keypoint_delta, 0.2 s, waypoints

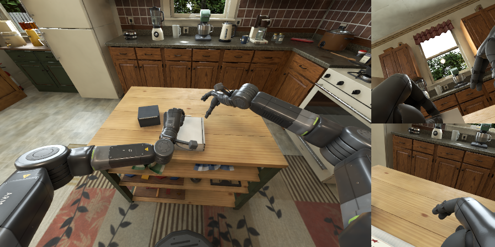R 103 390 535, -50 85 14, -3 -18 98, 96, tips 15 -12 123, 24 106 124, 7 106 126, -10 40 66, -22 39 60. L -9 393 471, 30 52 80, 8 82 -57, 0, tips 16 -41 124, 16 -53 125, 6 -45 63, -10 -43 57, -22 -42 51. Base. Camera 553, 1 69 73, 100 -1 0

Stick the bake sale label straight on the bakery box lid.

R498500501t500500500i500500500m500500500r500500500l500500500 L500501500t500496498i501506498m500500500r500500500l501500500 B500500500
